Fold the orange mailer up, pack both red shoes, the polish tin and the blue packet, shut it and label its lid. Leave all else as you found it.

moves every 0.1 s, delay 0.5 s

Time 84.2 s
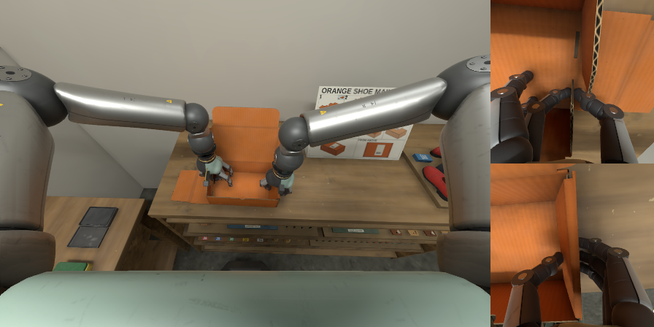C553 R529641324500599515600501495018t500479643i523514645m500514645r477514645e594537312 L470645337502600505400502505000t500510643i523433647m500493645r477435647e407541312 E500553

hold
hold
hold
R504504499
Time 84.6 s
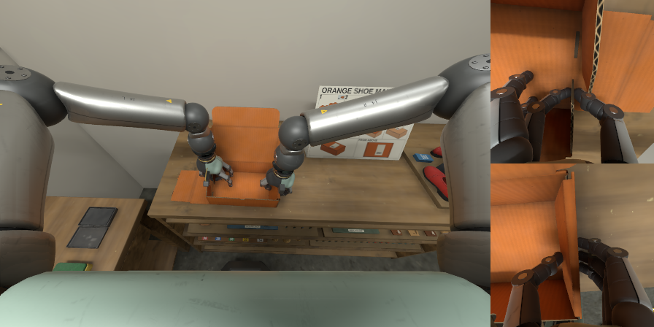C553 R529641324500599514600500495018t500478643i523514645m500514645r477514645e594537312 L470645337502600505400502505000t500510643i523433647m500493645r477435647e406541311 E500553

R504508499
R504509499
R504510499
R504508499
R504505499
R504502499
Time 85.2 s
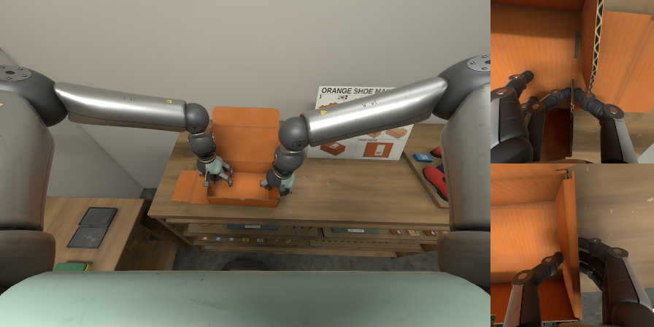C553 R529642324500599515600501495018t500478643i523514645m500514645r477514645e594537312 L470645337502600505400502505000t500510643i523433647m500493645r477435647e407541312 E500553

R504499499
R504498499
R503498499
Rt500521492i500490497m500490496r500492497
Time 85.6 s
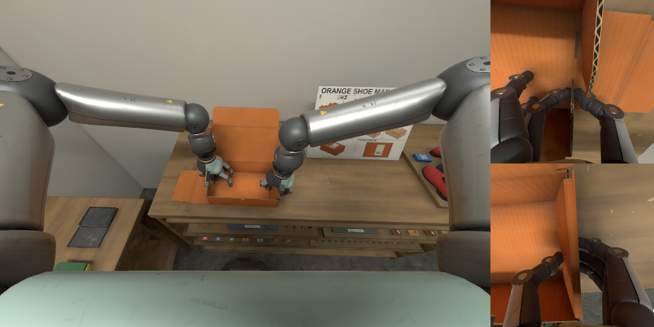C553 R529642324500599515600501495017t500479643i523514645m500514645r477514645e594538312 L470645337502600505400502505000t500510643i523433647m500493645r477435647e407541312 E500553

Rm500490496r500491497
Rm500489496
Rt500518492i500490496m500489496r500491497
Rt500515494i500489496m500489496r500491497
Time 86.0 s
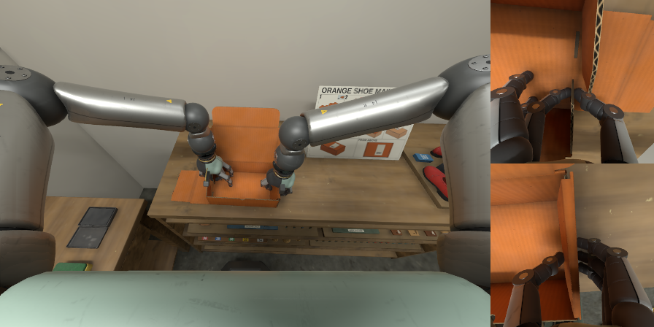C553 R529641324501599514600500494014t500481643i523513645m500513645r477513645e594537311 L470645337502600505400502505000t500510643i523433647m500493645r477435647e406541311 E500553

hold
Rr500491497
Rt500516493m500489496
R500498500t500517492i500489496r500490497
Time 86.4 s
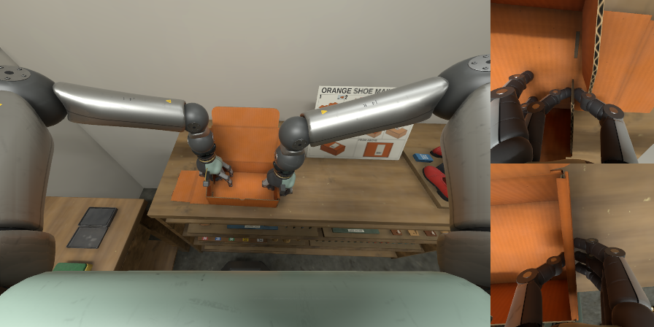C553 R530641324501599514600500494004t500487641i523510645m500509644r477510644e594537311 L470645337502600505400502505000t500510643i523433647m500493645r477435647e406541311 E500553

hold
hold
Rt500518491i500488495m500488495r500490495
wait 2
R497501499t500510496i500494498m500494498r500495498
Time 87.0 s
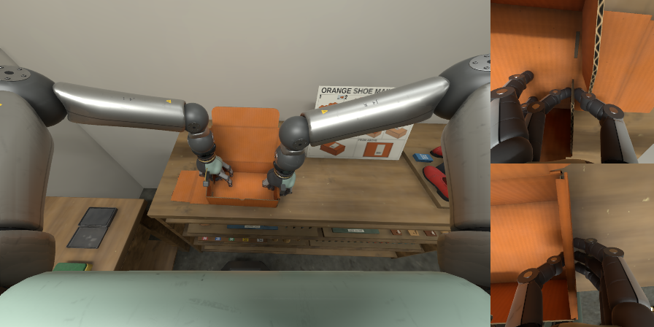C553 R530641324501599514600500494004t500487643i523509645m500508645r477508645e594537311 L470645337502600505400502505000t500510643i523433647m500493645r477435647e406541311 E500553

R494503499t500501500i500501500m500501500r500500501
Rt500499500 Li500501500m500501500
Rr500500499 Li500502499m500502500
Rt500498500i500499499m500499499r500500499
Rt500498500i500500499m500500499 Lm500503500
Rt500495500i500504499m500504499r500504499 Li500504501m500504500
Rt500490501i500511500m500511500r500511500 Lm500505500
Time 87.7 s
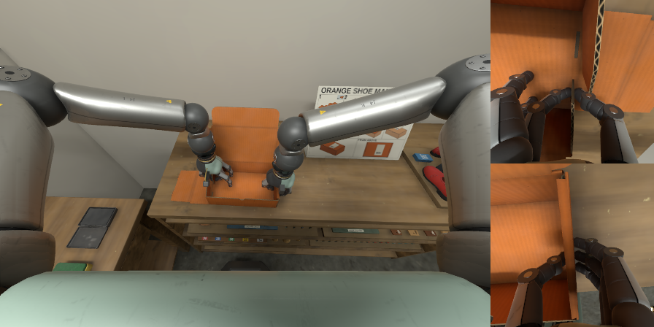C553 R529641324501599514600499494007t500487643i523511646m500511646r477511646e592537312 L469645337502600505400502505000t500510643i523433647m500493645r477435647e406541312 E500553

Ri500513500m500513500r500513500
Rt500494502i500510501m500509501r500509501
Ri500503501m500503501r500503501
hold
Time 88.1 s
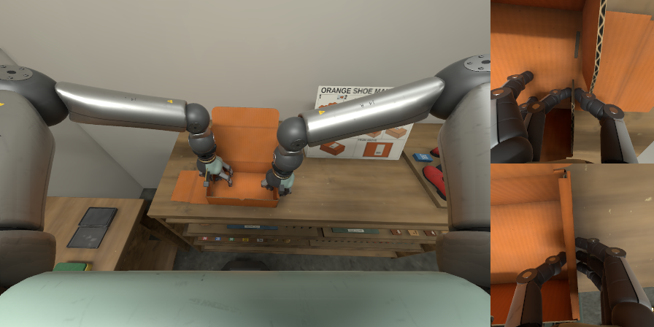C553 R529642324501599514600500494011t500484643i523513646m500513646r477513646e592537312 L469645337501600505400501505000t500510643i523433645m500493645r477435647e406541312 E500553

R499501500
Ri500499500m500499500r500499500
Ri500499500
R500500499
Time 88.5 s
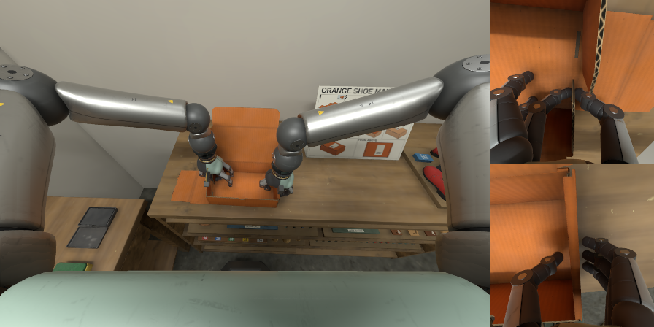C553 R529642324501599514600500494031t500476645i523525646m500524646r477524646e592538312 L470645337501600505400501505000t500511643i523434646m500494646r477435647e407541312 E500553

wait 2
R499486500498500500500
R499472501496500500500
R499464501494500500500e505472492
R497464500493500501500e498466491
R490470501493500501500e492473495
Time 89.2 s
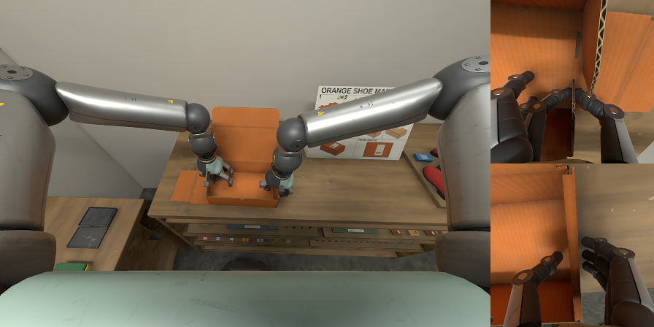C553 R529642324501599514600500494030t500476645i523523647m500523647r477523647e592538312 L470645337501600505400501505000t500511643i523434646m500494646r477435647e407541312 E500553

R485482501493500500500
R487494501
R491502501
R496508500 Li500500501m500500499
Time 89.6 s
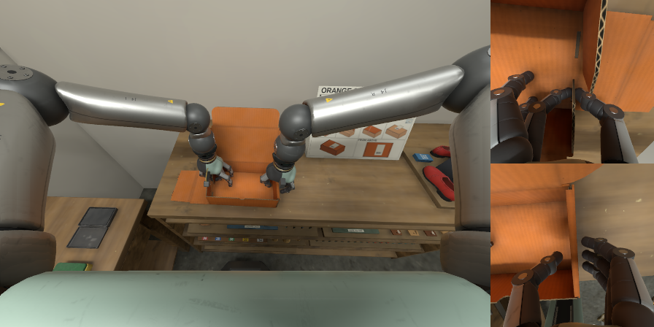C553 R528631324500600508600500495030t500476645i523523647m500523647r477523647e594527309 L470645337501600505400501505000t500511643i523434646m500494646r477435647e407541312 E500553

R499509500
R500509499 Li500502502
R500507499 Li500503503
R501508499 Li500505503m500504500
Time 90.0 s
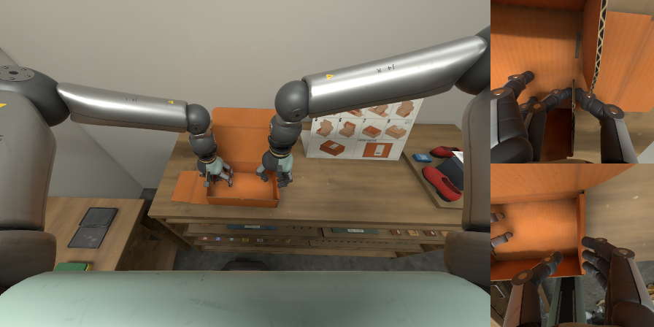C553 R524625324500600500600500495030t500476645i523523647m500523647r477523647e589524310 L470645337501600505400501505000t500511643i523434646m500494646r477435647e407541312 E500553

R501509499r500502501 Li500507503m500506500
Ri500502501m500502501
Li500501499m500502500
Rm500503502r500503502 Li500497497m500502499
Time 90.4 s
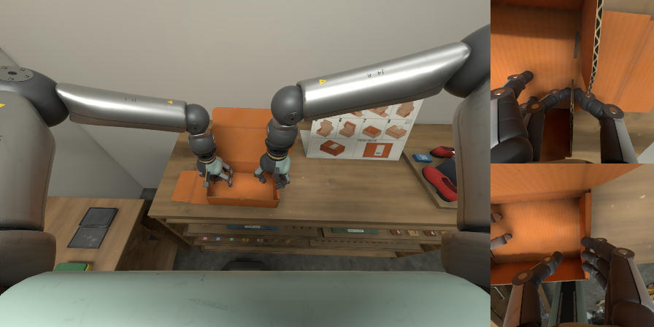C553 R523627324500600500600500495029t500476645i523522646m500522646r477522646e589526311 L470646337502600505400501505000t500509643i523433646m500492645r477435647e406542312 E500553

Ri500503502r500504502 Li500495496m500503499
Lm500504499
Ri500504502m500504502 Li500500499m500505499
Rr500505502 Li500503502m500507500
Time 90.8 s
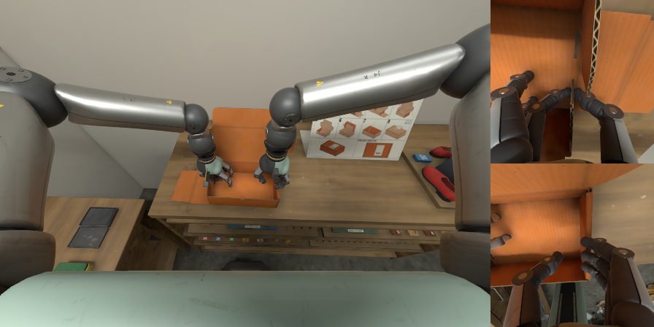C553 R523628324501600500600499495028t500476645i523521646m500521646r477521646e588526312 L470646337503600505400502505000t500510643i523434648m500493646r477435647e406542312 E500553

Rm500504502
Ri500504501m500505502r500505502
R502509499r500506502 Li500502501m500501500
R502510499i500505501 Li500504501
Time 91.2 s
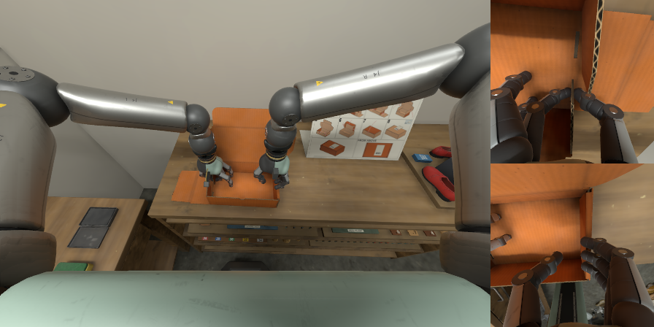C553 R523628324501600500600499495028t500476645i523522646m500521646r477521646e588526312 L470646337501600505400501505000t500510643i523430644m500492645r477435647e407542312 E500553

Li500505502m500500499
Rm500505502r500506502 Li500508502
Rm500505502 Li500510503m500502499
Rr500506502 Li500512504m500503500
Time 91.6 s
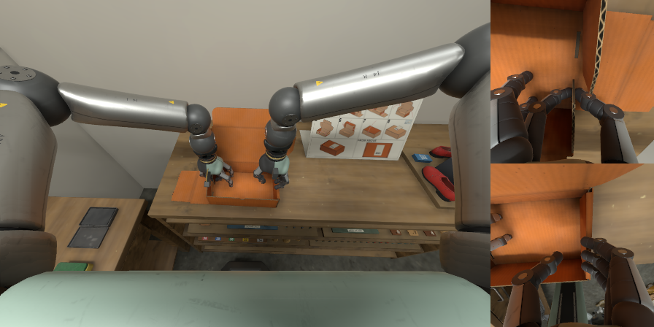C553 R523628324501600501600499495028t500476645i523522646m500522646r477522646e588526312 L470646337501600505400501505000t500511643i523433646m500494646r477435647e407541313 E500553

Rm500505502
hold
R503509499t500498500i500506502m500507502r500508503 Lt500504502i500502500m500497501r500502500
R503501499t500495500i500511501m500512501r500513502 Li500506500r500505500
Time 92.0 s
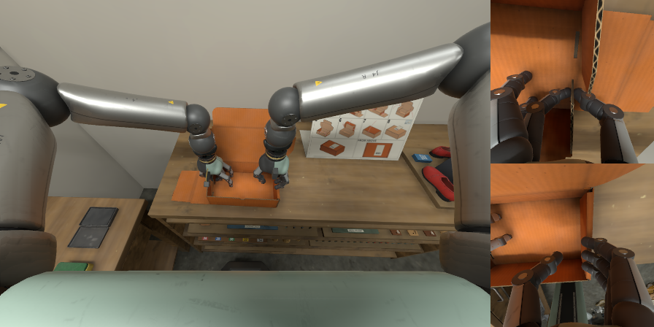C553 R523628324501600500600499495029t500476645i523523646m500522646r477522646e588526312 L470646337501600505400501505000t500510643i523432646m500492645r477435647e407542312 E500553

R501492500t500491500i500516501m500517501r500518502 Li500509500r500509500
R495488502505500501500t500489500i500520500m500520500r500522500 Li500513500r500510500
R484490504510500501500t500488500i500514499m500513499 L499507498i500515501m500497502r500511500
R475498506512500500500t500487500r500507498 L498498498i500516501r500511500
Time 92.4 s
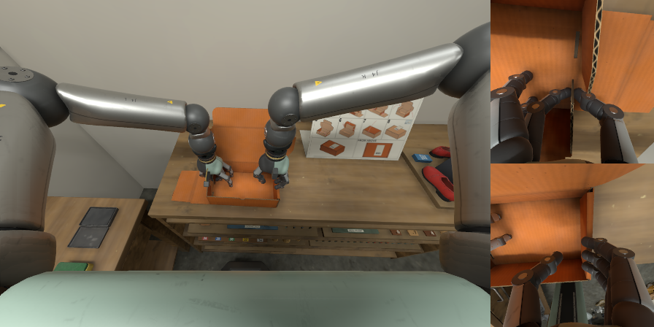C553 R523628324501600500600499495029t500476645i523523646m500523646r477522646e588526312 L470646337502600505400502505000t500510643i523432647m500493645r477435647e407542312 E500553

R471504508511500499500t500487500i500505500m500505500r500504499 L498486498t500504502i500516501r500512500
R477506506507500500500t500487500i500506500m500507500r500505500 L499471498i500514501r500512500
R487506503t500490500i500506500r500505500e484501504 L499460495i500512500m500499500r500512500e496475493
R494506500r500504500e490502503 L496455490i500512500r500512500e494465488
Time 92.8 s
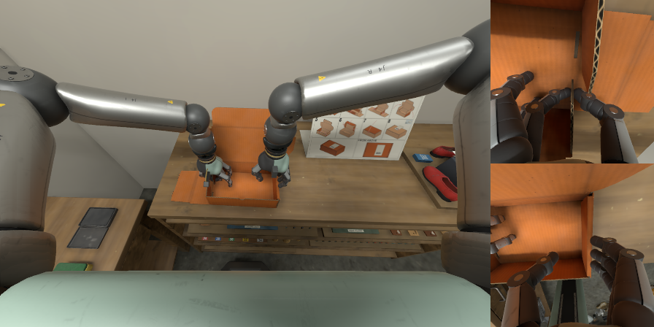C553 R519624325500600507600500495058t500466645i523541647m500541647r477542648e585524311 L469645337501600505400501505001t500511643i523437645m500492645r477445647e406541312 E500553

R495507500m500502500 L492456487500503500500i500512500r500512500e490461483
R496510501500500500500 L488471492499520498500i500512500r500512500e484477483
R497510501 L486489500497538496500i500512500r500505500e480494486
R497511501 L486497502497547494500i500505500r500505500e478504488
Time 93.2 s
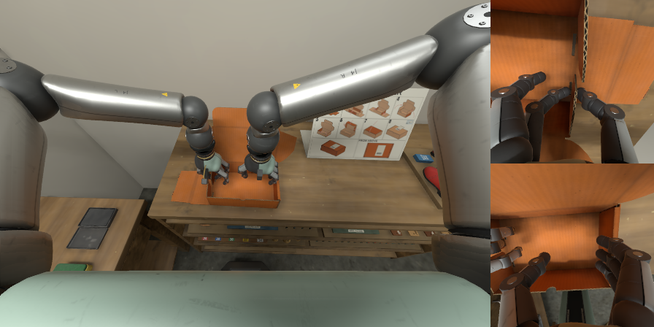C553 R511627327501599517600500494078t500452645i523548647m500548647r477548647e576524313 L469635335500600505400500505007t500514645i523455646m500489647r477459647e406535309 E500553

R499511500 L488497501499547493500i500505500e478507488
R501510499 L488497497501547492500t500507500i500510500m500492500r500509500e480505487
R501510498 L489496495502548492500t500510500i500506500m500489500r500504500e482503487
R501511498 L488497493504548491500t500512500i500501500m500487500r500499500e483502486
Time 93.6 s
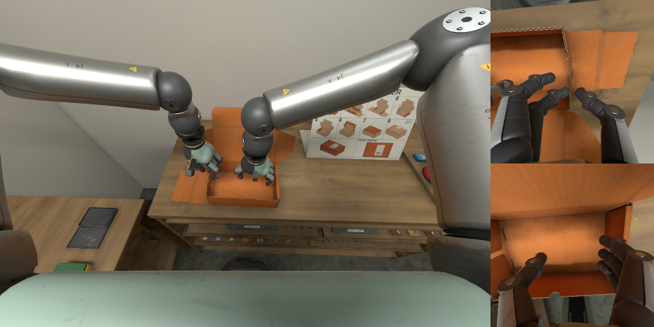C553 R508630329501598517600500495083t500449645i523549647m500549647r477550647e572526315 L464622332505600503406503534008t500514645i523469646m500489647r477472647e398524302 E500553

R501511498 L487498493505547490500e483502485
R501510499 L485499492506547489500r500497500e482503484
R501511499 L484500491507547488500e483504484
R501515499 L482502491509546488500e483507484
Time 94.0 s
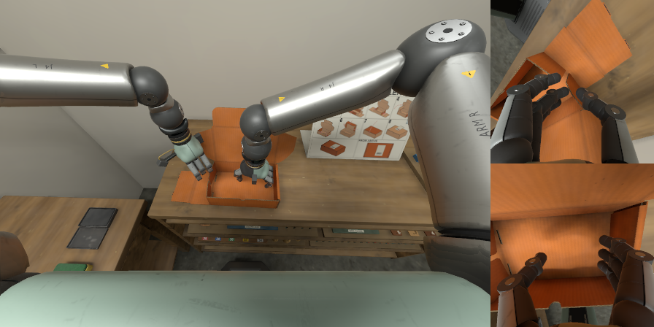C553 R508635329501598517600500494083t500449645i523550647m500550647r477550647e572529315 L459621332516599496452511587017t500518645i523477646m500483647r477478647e389526296 E500553

R501519499 L480503491510546487500e483511484
R501518499 L478504491511546486500e480520483
R501514499 L477506491512544486500
R501513499 L476509492514544485500
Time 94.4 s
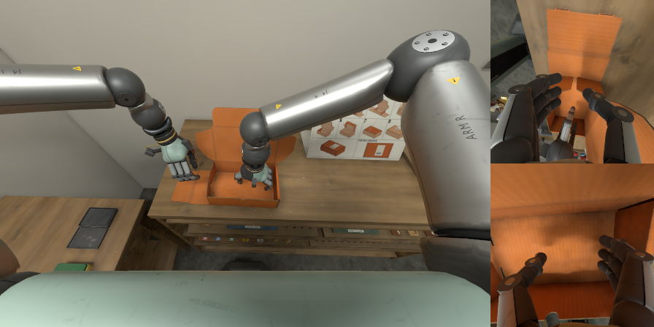C553 R508640328501599517600500494083t500449645i523550647m500550647r477550647e571532316 L453621328527596490521504598034t500527645i523475646m500475647r477475647e380527288 E500553

L476512495515544484500e489514488
L477516498516543483500e492515492
Rt500498500r500497503 L478518500516540483500e495512496
L481520502516535485500e499514501
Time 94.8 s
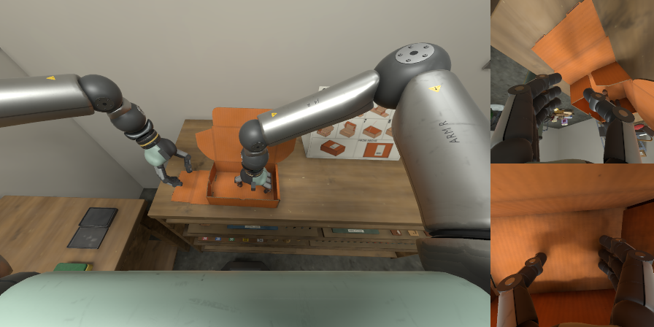C553 R508645329503599517600498494083t500449645i523550647m500550647r477551645e569536318 L443623325537591484576480562035t500527645i523475646m500475647r477475647e372533281 E500553

Rr500496504 L484522505514529488500e501514506
L489523507508517493500e505511511
Rt500498500r500495504 L494520509503506497500e506506512
L497512506501501500500
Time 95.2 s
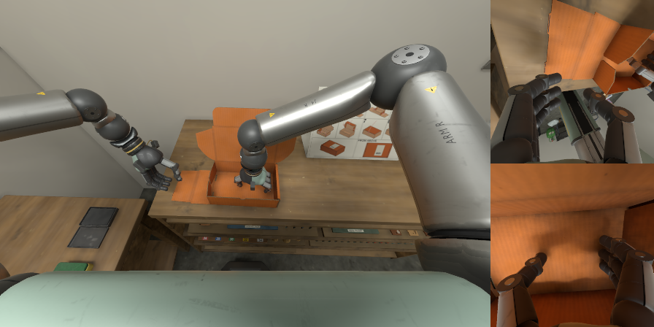C553 R508645330503599516600498494082t500449645i523550647m500550647r477552645e569536318 L433629324548585478587451499035t500527645i523475646m500475647r477475647e368539277 E500553

L500503502
Rr500495503
hold
Rt500498501r500495503
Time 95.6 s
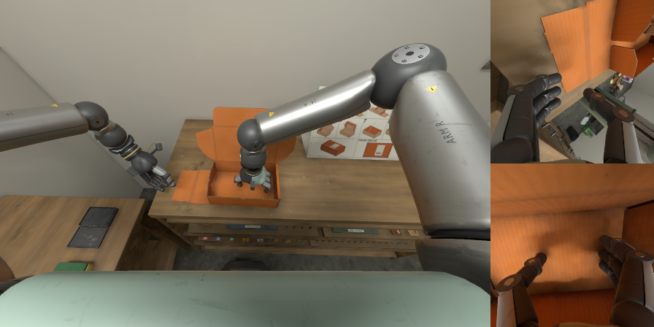C553 R508645329503599516600497494083t500449645i523550647m500550647r477552646e568536318 L428639327552582475576443469035t500527645i523475646m500475647r477475647e370544280 E500553

hold
hold
Rr500495502
Rt500498500
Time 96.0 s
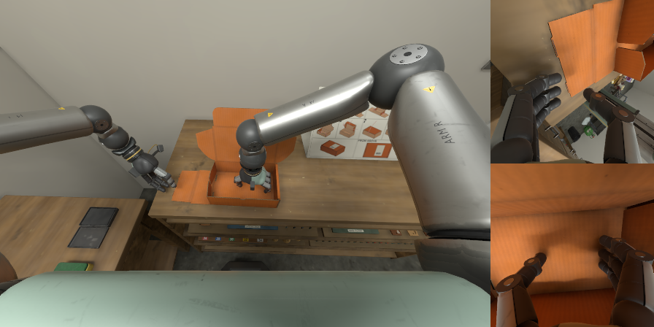C553 R508645330504599516600497494083t500449645i523550647m500550647r477551646e568536318 L427640327551582475576443469035t500527645i523475646m500475647r477475647e370544281 E500553

Rr500494502 L501499500
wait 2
L502507503
L503514505
L504512504
